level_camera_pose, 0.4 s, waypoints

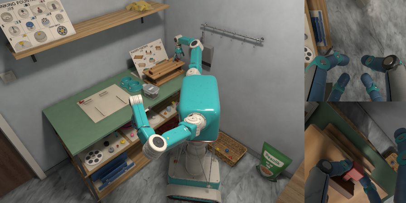R 198 1032 1929, 2 100 7, 65 3 -76, 17, tips 0 -15 123, 76 0 122, 0 15 123, -75 0 122. L -143 929 877, 0 100 1, 100 0 -9, 29, tips 0 21 123, 21 0 123, 0 -21 123, -21 0 123. Base. Camera 1167, -5 64 77, 100 7 0
R549758732502600507565503424017t500500500i500500500m500500500r500500500 L464732469500600501600500491029t500500500i500500500m500500500r500500500 B500500500

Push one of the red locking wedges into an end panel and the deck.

R547758730501600505565503424002t500512494m500486493r499500500 Lr499500500
